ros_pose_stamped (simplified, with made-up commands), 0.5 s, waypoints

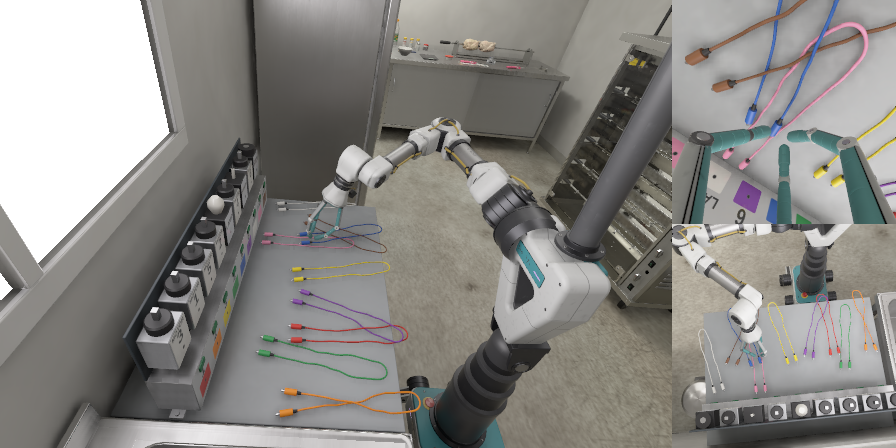R 559 -347 52, 36 10 -93, -22 97 2, 20, tips 0 -26 200, 10 6 200, -10 6 200. Base. Camera 533 521 781, -4 -79 -61, -100 -2 9
pose: {position: {x: 0.5586, y: -0.3473, z: 0.0518}, orientation: {x: -0.109, y: 0.976, z: 0.029, w: 0.189}}
gripper: {position: 0.0201}
thumb: {thumb_x: 0.0000, thumb_y: -0.0265, thumb_z: 0.1995}
index: {index_x: 0.0097, index_y: 0.0060, index_z: 0.1997}
middle: {middle_x: -0.0097, middle_y: 0.0060, middle_z: 0.1997}
base: {forward: 0.0000, left: 0.0000, turn_left: 0.000}

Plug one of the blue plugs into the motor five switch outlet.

pose: {position: {x: 0.5573, y: -0.3539, z: 0.0156}, orientation: {x: -0.108, y: 0.976, z: 0.029, w: 0.189}}
gripper: {position: 0.0195}
thumb: {thumb_x: 0.0000, thumb_y: -0.0263, thumb_z: 0.1995}
index: {index_x: 0.0098, index_y: 0.0061, index_z: 0.2000}
middle: {middle_x: -0.0098, middle_y: 0.0061, middle_z: 0.2000}
